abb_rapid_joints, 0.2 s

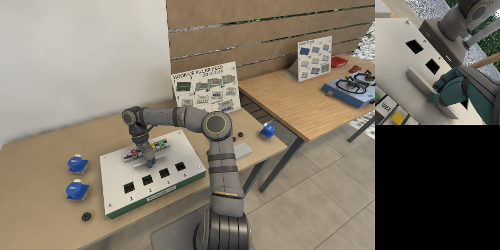R joints 33 63 77 89 -39 99 -131, 413 106 79, 11 1 -99, -99 -1 -11, 3, tips 12 28 106, 18 43 105, 3 44 104. Torso joints 507. Base. Camera 14 124 662, 64 -30 -70, -43 -90 0
MoveAbsJ [33.0,63.1,77.3,88.7,-38.8,98.9,-131.0], vmax, fine, tool0;
g_MoveTo 3.2;
Set_thumb [12.5,27.7,105.8];
Set_index [17.6,43.4,104.6];
Set_middle [3.0,43.6,104.1];
Set_torso [506.9];
Set_base [0.0,0.0,0.0];

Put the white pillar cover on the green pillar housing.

MoveAbsJ [32.9,63.2,77.2,88.8,-38.9,98.7,-131.0], vmax, fine, tool0;
g_MoveTo 0.0;
Set_thumb [12.8,41.0,101.9];
Set_index [16.9,34.9,100.8];
Set_middle [3.6,38.1,101.3];
Set_base [0.1,0.2,0.0];
